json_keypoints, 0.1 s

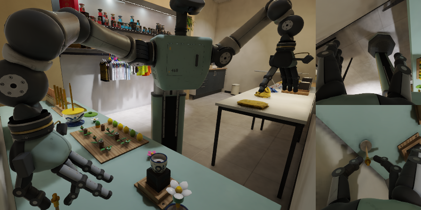R 616 -474 140, 1 9 -100, 7 99 9, 24, tips 0 -22 145, 23 100 131, 0 20 146, -23 102 130. L 401 296 306, 0 0 -100, 0 -100 0, 126, tips 0 76 145, 23 -74 147, 0 -74 147, -23 -74 147. Base. Camera 916 -348 412, -93 25 -27, 25 97 2
{"right": {"points": [615.1, -484.9, 259.6, 614.8, -496.0, 138.1, 617.9, -452.2, 142.1], "thumb": [0.0, -22.2, 144.9], "index": [23.0, 100.1, 131.5], "middle": [0.0, 19.5, 146.4], "ring": [-23.0, 101.6, 130.1]}, "left": {"points": [401.2, 295.7, 425.6, 401.0, 222.5, 305.6, 400.9, 368.6, 305.5], "thumb": [0.0, 75.7, 144.9], "index": [23.0, -74.1, 146.5], "middle": [0.0, -74.1, 146.5], "ring": [-23.0, -74.1, 146.5]}, "base": [0.0, 0.0, 0.000]}

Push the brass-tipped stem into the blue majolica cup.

{"right": {"points": [614.6, -484.4, 260.1, 614.8, -490.9, 139.0, 617.3, -456.2, 142.2], "thumb": [0.0, -17.2, 144.9], "index": [23.0, 103.1, 129.5], "middle": [0.0, 14.5, 146.4], "ring": [-23.0, 103.2, 129.3]}, "left": {"points": [400.8, 295.9, 425.6, 400.8, 222.7, 305.7, 400.7, 368.8, 305.5]}, "base": [-0.1, -0.1, 0.000]}
